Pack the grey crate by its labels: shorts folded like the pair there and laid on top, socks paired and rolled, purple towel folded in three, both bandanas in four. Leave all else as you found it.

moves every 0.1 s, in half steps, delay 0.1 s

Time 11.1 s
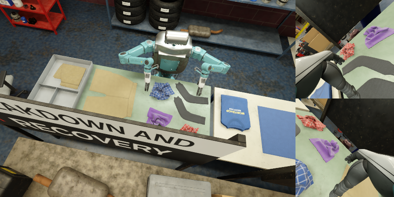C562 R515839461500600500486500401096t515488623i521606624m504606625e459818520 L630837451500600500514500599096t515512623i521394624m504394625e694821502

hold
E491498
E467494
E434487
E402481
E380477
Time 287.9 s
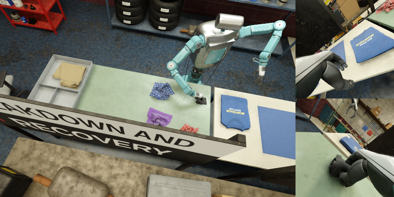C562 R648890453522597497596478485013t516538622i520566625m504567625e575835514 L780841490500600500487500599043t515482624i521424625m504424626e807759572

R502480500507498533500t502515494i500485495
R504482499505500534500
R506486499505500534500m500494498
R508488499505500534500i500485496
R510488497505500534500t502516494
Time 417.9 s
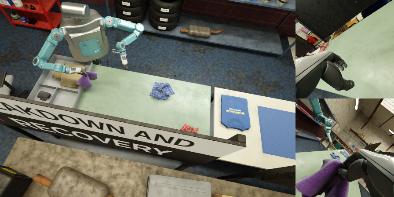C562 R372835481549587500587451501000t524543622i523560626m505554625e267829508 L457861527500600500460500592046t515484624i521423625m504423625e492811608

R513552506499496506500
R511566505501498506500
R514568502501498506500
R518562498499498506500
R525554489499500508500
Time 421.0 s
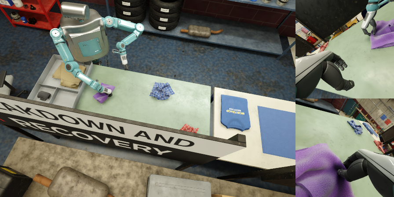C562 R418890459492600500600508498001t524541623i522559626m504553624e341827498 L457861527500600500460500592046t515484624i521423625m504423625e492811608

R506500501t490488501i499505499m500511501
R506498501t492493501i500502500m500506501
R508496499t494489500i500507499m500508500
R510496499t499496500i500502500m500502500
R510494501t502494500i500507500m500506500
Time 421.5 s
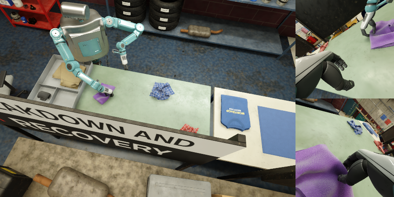C562 R420889459492600499600508498022t512527625i521565625m504565625e343826498 L457861527500600500460500592046t515484624i521423625m504423625e492811608

R510492501t503500500i500502501m500502500
R512484500t502494500i500507500m500507500e509484493
R512476500t501499500i500502500m500502500e504482487
R508468499t500494500i500506500m500506500e496482486
R506462499t500498500i500502500m500501500e490482483
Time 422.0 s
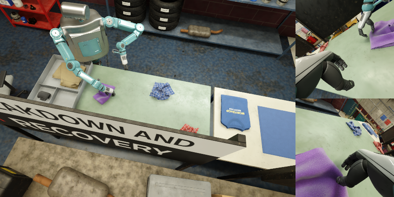C562 R423885459492600500600508498033t515523624i521571625m504571625e345823497 L457861527500600500460500592046t515484624i521423625m504423625e492811608

R500454500t500495500i500505500m500505500
R496452501m500503500
R496468501
hold
hold
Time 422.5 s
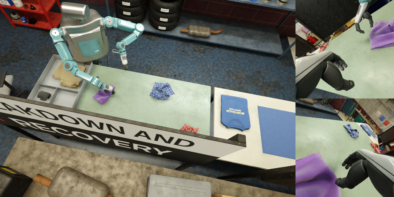C562 R423875459492600499600508498043t515518624i521576625m504576625e341820493 L457861527500600500460500592046t515484624i521423625m504423625e492811608

hold
B500503497
B501511488
B502522475
B503532463
R504500501 B505542452
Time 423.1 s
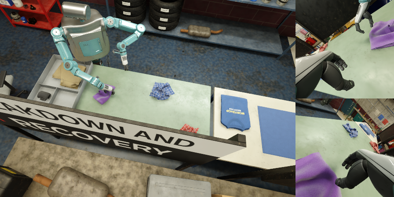C562 R422875458492600500600508494043t515518624i521576625m504576625e342820495 L458860525500600500463500593046t515484624i521423625m504423625e497811605

B506550442
B507557434
B508561430
B508563427
B509563426
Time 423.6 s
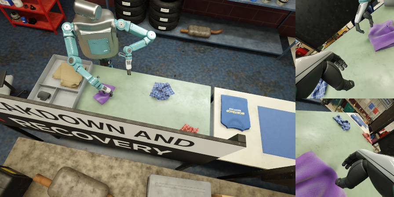C562 R418875454492600502596508472043t515518624i521576625m504576625e349820509 L469861511500600500485500599046t515484624i521423625m504423625e524811580

B509561428
B508558433
B506552439
B505545447
B504536458
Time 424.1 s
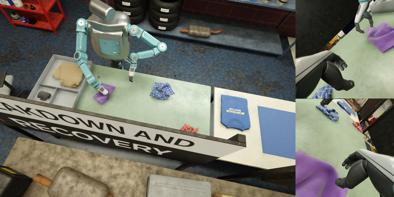C562 R413875451493600504585508447043t515518624i521576625m504576625e360820522 L476861492500600500512500599046t515484624i521423625m504423625e548811544

B503526470
B501515482
hold
hold
hold
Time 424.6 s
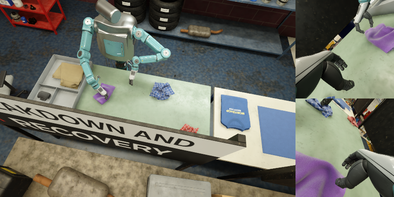C562 R410875450493600504579508439043t515518624i521576625m504576625e365820526 L478861484500600500522500597046t515484624i521423625m504423625e554811529

hold
hold
hold
hold
E504500
E524504
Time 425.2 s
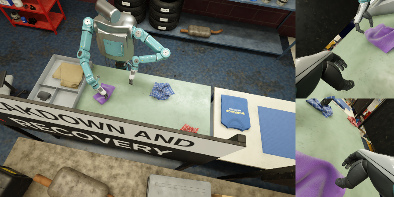C562 R410875450493600504579508439043t515518624i521576625m504576625e365820526 L477861485500600500522500598046t515484624i521423625m504423625e554811529

E554510
E584515
E600518
E595517
E570513
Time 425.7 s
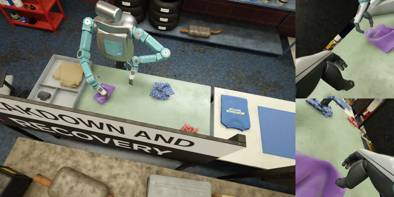C562 R410875450493600504579508439043t515518624i521576625m504576625e365820526 L477861484500600500522500598046t515484624i521423625m504423625e554811529

hold
hold
hold
hold
hold
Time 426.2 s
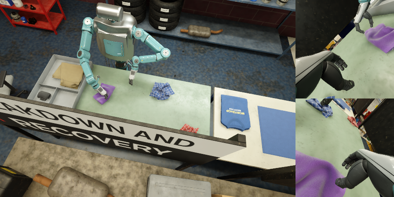C562 R410875450493600504579508439043t515518624i521576625m504576625e365820526 L477861485500600500522500598046t515484624i521423625m504423625e554811529

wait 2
R490496510500504498500 L490502500500502502500
R479492523499508496500t500499500m500501500 L478506503498506502500m500499500
R463490535499512494500 L464510504497510503500
R457488545498516492500i500501500 L454512504497512505500t500501500i500499500
R456488549498518490500t500499500 L450514505497512507500m500499500
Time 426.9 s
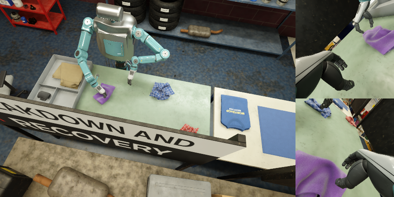C562 R406874454496600504576506435044t515517624i521576625m504577625e356823530 L473862485499600499526501597046t515484624i521423625m504423625e552814528

R460492550500518490500t500499500i500501500m500501500 L450516505497512507500i500499500m500499500
R466494549500518490500 L450518505497514507500
R472496547498518492500t500499500i500501500 L449520503497514507500t500501500i500499500m500499500
R480498546498518492500 L451520503497512505500
R488500546498516492500t500499500 L451520503497512505500
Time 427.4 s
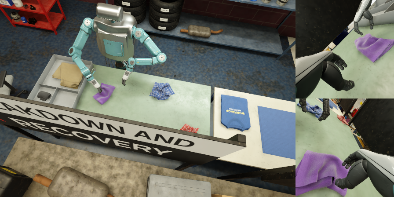C562 R396872467504600502564498423046t515516624i521577625m504578625e338830543 L460866486493600497537505593048t515485624i521422625m504421625e545822524

R496502544498518492500 L451522503497512507500
R500504545498520492500 L451522501499512506500
R504510546498520492500 L451524501499512506500e468520487
R507516550499520494500t500499500i500501500m500501500 L449524500499512506500
R507522548499522494500 L451526499499512504500
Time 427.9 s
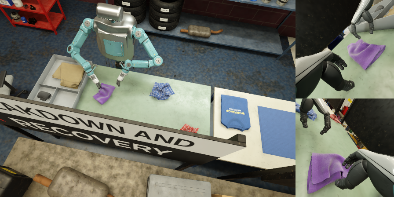C562 R395873479512599498550493413047t515516624i521578625m504578625e331835555 L446872486487599497547509588049t515485624i521421625m504421625e537829521

R506526544499522494500 L451528499499512504500
R507528537497520495500 L452530499499512506500
R509530531497520495500 L457532500499510506500
R516534523499514496500 L461536501499508504500
R522538514500506498500 L464538502
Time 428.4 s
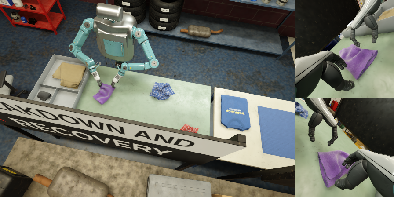C562 R397879490516598493532488406049t515515624i521579625m504579625e331843567 L433880486483598498555511583049t515485624i521421625m504421625e528835520

R522536505498502498500e516514507 L473532500
R519530502 L482524500498500500500
R513516501 L492514502
R506506501
hold
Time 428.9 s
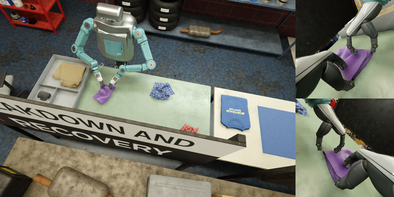C562 R402887492517598492528487405049t515515624i521579625m504579625e334847570 L427887486482598497557513581049t515485624i521421625m504421625e522840521

hold
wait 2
R500504500t500499500i500501500m500501500 L498504498
R500512500500500502500 L497512497
R500520502499500504500t500498500i500502500m500502500 L495518497500500498500
R502522502499500504500 L497522497497498497500
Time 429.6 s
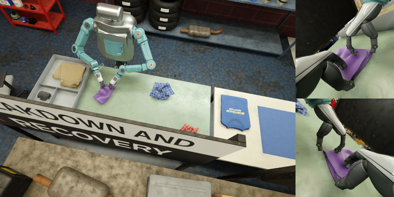C562 R402888491517598492529487405050t515514624i521579625m504579625e335847570 L427888486482598497557513581049t515485624i521421625m504421625e522840521

R500522502499500504500t500498500i500502500m500502500 L497522497
R500520502 L497522497498500498500
R500518502500500502500 L496520499
Rm500502500
R500512502t501499500 L502514500502500498500
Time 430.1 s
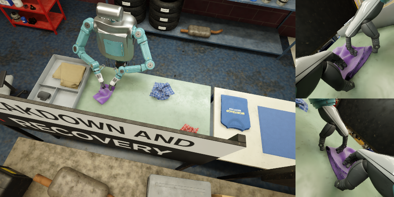C562 R402892492514599490529486405053t514513624i521581625m504581625e337849571 L426892485483598495557514581049t514486624i521421625m504422625e520842522

R500510502m501501500 L502510500t502500500
R498508502t501498500i499501500m501501501 Lm500499500
L502508500t502499500
R500508500t501501500i500499500 Lt502497500i500501500m500500501
R502508498502500502500t501508500i500495500m500498500 L499508496t502489499i500507499m500503500
R501508496t501517498i500489499m500495499 L499508494t502480497i500512498m500506499
